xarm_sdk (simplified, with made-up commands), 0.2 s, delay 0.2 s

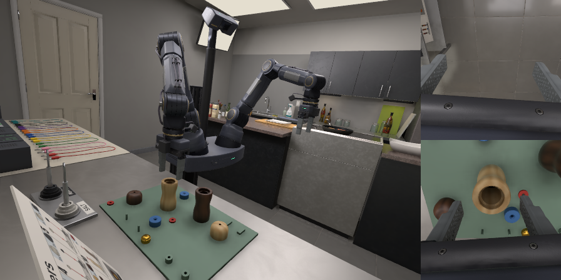R 307 -456 1001, 0 0 -100, 99 15 0, 72. L 483 167 1139, 0 0 -100, 0 100 0, 110. Base. Camera 837 -842 1291, -67 70 -25, 70 70 11
right.set_servo_cartesian([307.3, -456.0, 1001.2, -179.8, 0.1, 98.5])
right.set_gripper_position(556)
left.set_servo_cartesian([482.7, 167.4, 1138.9, 180.0, -0.1, -180.0])
left.set_gripper_position(850)
base.move(0.0, 0.0, 0.0)

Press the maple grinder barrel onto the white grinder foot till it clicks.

right.set_servo_cartesian([307.9, -456.5, 994.6, -179.8, 0.1, 98.5])
left.set_servo_cartesian([482.7, 167.3, 1138.9, 180.0, -0.1, -180.0])
base.move(0.0, -0.1, 0.0)
